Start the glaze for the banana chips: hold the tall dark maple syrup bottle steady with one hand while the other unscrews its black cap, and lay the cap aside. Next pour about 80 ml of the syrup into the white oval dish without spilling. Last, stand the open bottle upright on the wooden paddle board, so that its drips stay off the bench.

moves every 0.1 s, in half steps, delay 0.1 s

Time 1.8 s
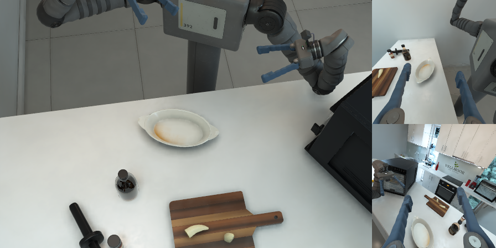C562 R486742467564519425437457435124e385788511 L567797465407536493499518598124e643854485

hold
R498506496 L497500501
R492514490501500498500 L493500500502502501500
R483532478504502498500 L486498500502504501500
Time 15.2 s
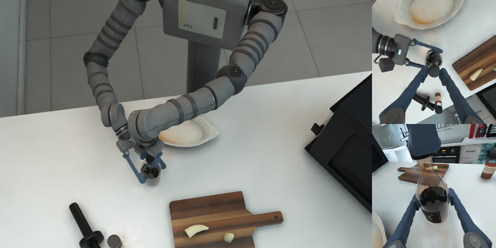C562 R477859387557537427421499438075e413857511 L475829389499600500579500438031e540782440

L544464502500518500500
L576474503501530498500
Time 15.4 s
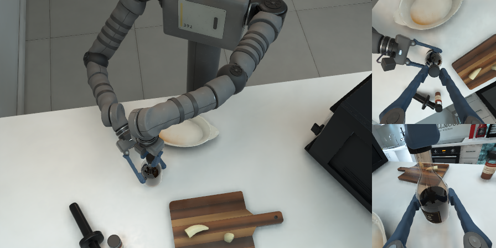C562 R477859387557537427421500438075e413857511 L477826390500600500577500436031e543780438

L597496505501540498500
L600536507501548498500
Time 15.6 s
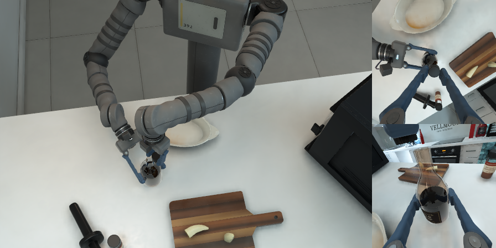C562 R477859387558537427422501438075e413857511 L484824390500600499570500429031e552780435

L596572506501550498500
L587602505503552499500
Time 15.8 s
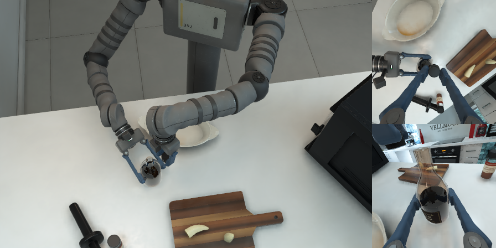C562 R477859387558537427421500438075e413857511 L492829390500600499560499420031e562783431

L579618505503552499500
L573626504502552501500
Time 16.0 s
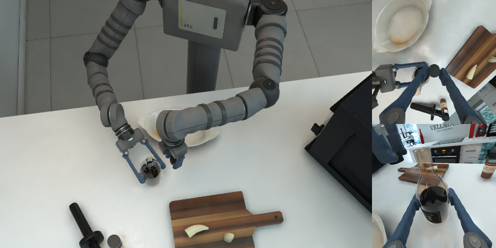C562 R477859387558537427421500438075e413857511 L498838391500600500548500412031e571789429

L563630505500552500500
L547636504500548500500
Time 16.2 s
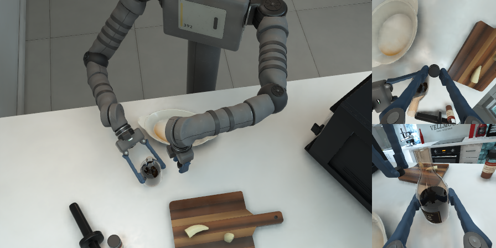C562 R477859387558537427421500438075e413857511 L504848391500600500535500406031e577795428

L529636502500544500500
L515622502500534500500
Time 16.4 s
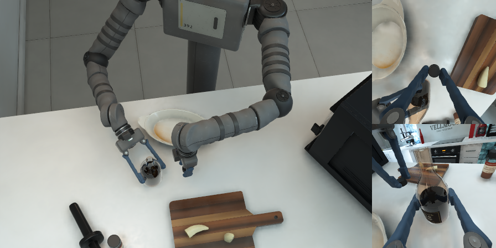C562 R477859387558537427421500438075e413857511 L507858391500600500523500403031e581802429

L506602502500524500500
L502572501500514500500
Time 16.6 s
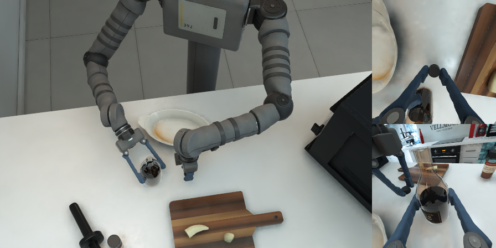C562 R477859387558537427421500438075e413857511 L507867391500600500515500401031e582806429

L500546500500508500524
hold
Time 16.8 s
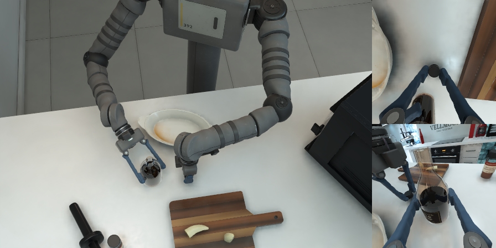C562 R477859387558537427421500438075e413857511 L508872391500600500512500401031e582809429

hold
hold
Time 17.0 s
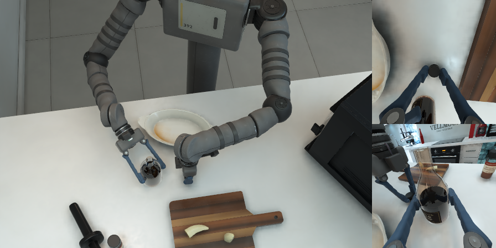C562 R477859387558537427421500438075e413857511 L508873391500600500511500401044e582809429

hold
L500500500
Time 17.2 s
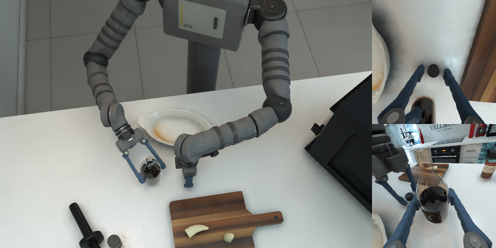C562 R477859387558537427421500438075e413857511 L508873391500600500511500401055e582810429

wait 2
R500490500 L500492500
R500482500 L500480500
R502466504496496502500 L501456503497502501500
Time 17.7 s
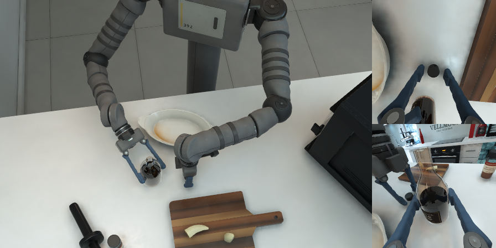C562 R477859387557538427421500438075e412857511 L508872391500600500511500401055e582809429

R505452510491494506500e492490495 L504432505494504501500e512468496
R512448522486488510500 L507406511489508502500e524456496
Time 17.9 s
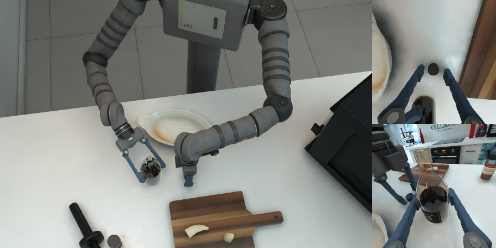C562 R477856388558537427422499437075e412856510 L508868392500600499511499401055e583807429

R517452532480482516500 L512386515483512504500
R524458541474476519500 L515374521478518505500
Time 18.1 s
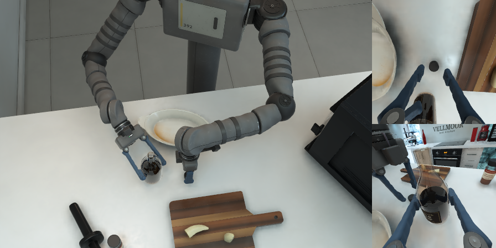C562 R478852390559536428425493434075e411855511 L508860393499600495508495400055e585803429

R527466548470472521500 L516366527473524504500
R527472550466470524500 L518364531471526505500
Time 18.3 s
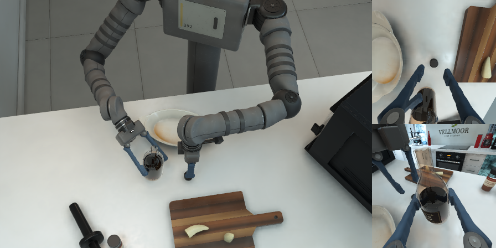C562 R480849393563534430430483430075e409855512 L509849394497599488502488401055e590798429

R528474553468470525500 L520364532469526504500
R528474553468470525500 L520364532469526504500
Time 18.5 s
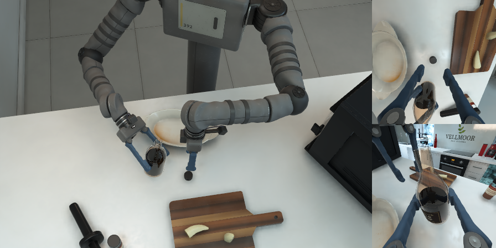C562 R482847397566531432438472427075e406854514 L511839397494598480495480402055e594792429

R529476552468470525500 L520364532468528506500
R527474550468470525500 L518362531468528506500
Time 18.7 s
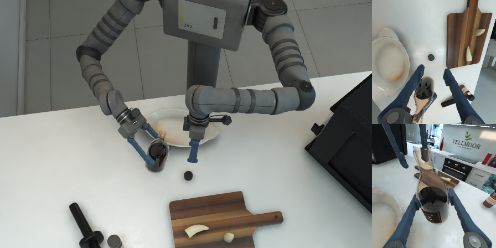C562 R484846402569530434446462425075e404853516 L512828399492596472489471405055e598786430

R529474552465468525500 L520362532468528506500
R527476550465470525500 L519362533468528506500
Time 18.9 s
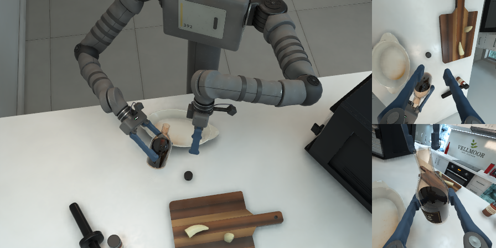C562 R486844405573529438455452425075e403852517 L514817402487592464482462409055e602781432

R525478547465472525500 L519362533469526504500
R520484539463476524500 L519362533468526506500
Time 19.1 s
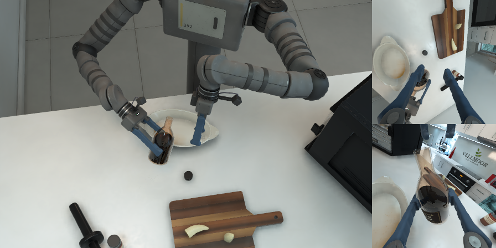C562 R489842409576528441464442427075e401850518 L515806404483589457476454414055e605775434

R513488527462482523500 L517362532469526504500
R508496514458488521500 L517362532468528506500
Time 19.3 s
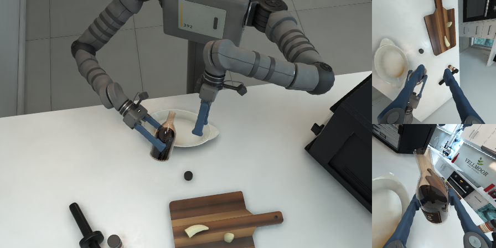C562 R490841412577527442472433432075e400850519 L517795407479585451471447421055e608770436

R503502502457494520500 L517364532468528506500
R499508494455498519500 L517372530471526505500
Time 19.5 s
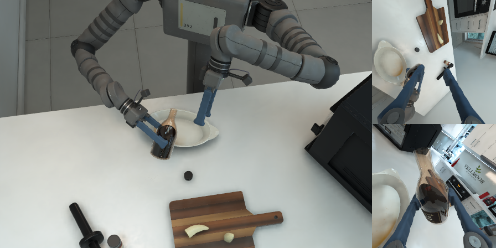C562 R490842412577524441478424439075e400851520 L518785409474580446466440428055e611766439

R496508491455500519500 L516386527473522504500
R496510488456500517500 L512410522481518504500
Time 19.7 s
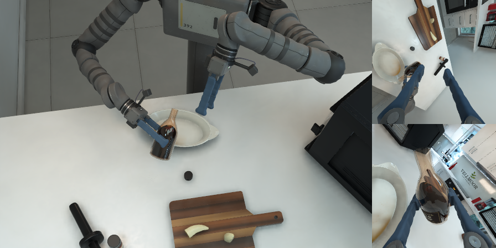C562 R490842412576520439482416449075e401853522 L519775412469575442462434435055e614763441

R494510487459500516500 L509436515486512503500
R494510487462500516500 L506464509
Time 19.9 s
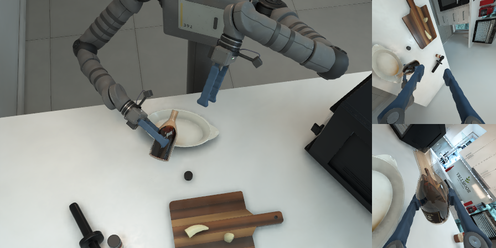C562 R490843411576516437485410460075e402854523 L520769413466572440460431440055e615761443

R494508487467500515500
R496506491475500510500
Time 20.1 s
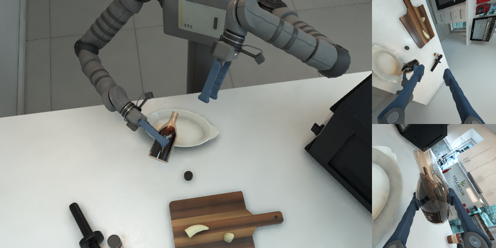C562 R489844410575513435489406469075e402856524 L520767414465571439460430441055e616760443

R497504493483500508500
hold
